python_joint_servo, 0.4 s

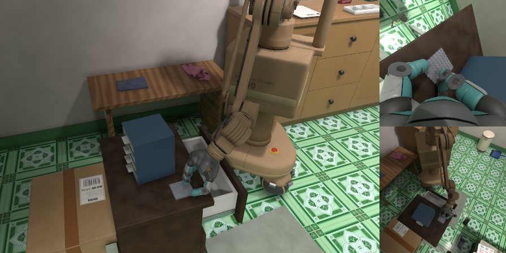R joints -4 81 145 -36 61 116, 795 -63 634, 52 -48 -71, -33 -88 35, 36, tips 0 -39 119, 3 1 115, -37 21 119. Torso joints 8. Camera 1373 201 1321, -73 -33 -60, -42 91 2
arm.servo_j([-0.062, 1.408, 2.526, -0.622, 1.061, 2.027])
arm.gripper.move(0.036)
arm.move_thumb(0.000, -0.039, 0.119)
arm.move_index(0.003, 0.001, 0.115)
arm.move_middle(-0.037, 0.021, 0.119)
torso.move(0.008)

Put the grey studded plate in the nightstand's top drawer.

arm.servo_j([-0.063, 1.358, 2.512, -0.625, 1.062, 2.028])
arm.gripper.move(0.021)
arm.move_thumb(0.000, -0.033, 0.117)
arm.move_index(0.002, 0.001, 0.116)
arm.move_middle(-0.026, 0.016, 0.116)
